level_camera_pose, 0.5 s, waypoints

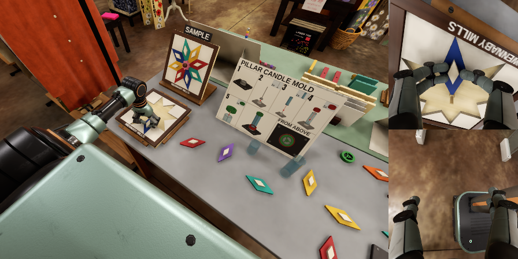R 181 923 -374, -45 78 -43, -84 -22 50, 126, tips 0 -75 146, 12 74 147, -12 74 147. L -223 683 506, 2 100 0, -97 2 24, 19, tips 0 20 129, 12 -16 131, -12 -16 131. Base. Head 32 55. Camera 1553, 0 82 57, 100 0 0
R545731157455578457416478550126t500500500i500500500m500500500 L444671377502600500403502524019t500500500i500500500m500500500 B500500500 E500500

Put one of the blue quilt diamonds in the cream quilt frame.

L444670377501600500403502524026t500504500i500497500m500496500
